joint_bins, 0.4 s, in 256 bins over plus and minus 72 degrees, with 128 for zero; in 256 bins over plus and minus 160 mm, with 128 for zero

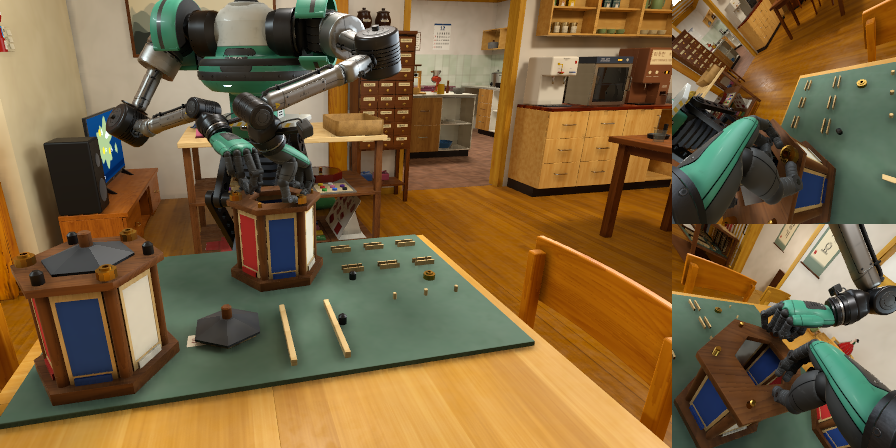R joints 30 22 -63 113 23 -54 18, 364 126 212, 14 22 -97, 55 79 26, 14, tips 16 33 124, 24 62 125, 6 62 125, -10 40 66, -21 39 60. L joints 78 42 -98 83 97 -106 -155, 398 245 198, 0 0 -100, 95 -32 0, 14, tips 24 -27 107, 18 -67 107, 6 -45 63, -11 -42 56, -22 -42 51. Torso joints 370. Base. Camera 1254 514 468, -92 -20 -34, -21 98 0

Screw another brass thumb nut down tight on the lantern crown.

128 128 128 128 128 128 128 63 127 128 128 128 128 128 128 128 128 128 128 128 128 128 128 121 142 138 124 155 152 184 53 127 131 127 127 127 128 128 128 128 128 128 128 128 128 128 128 128 128 128
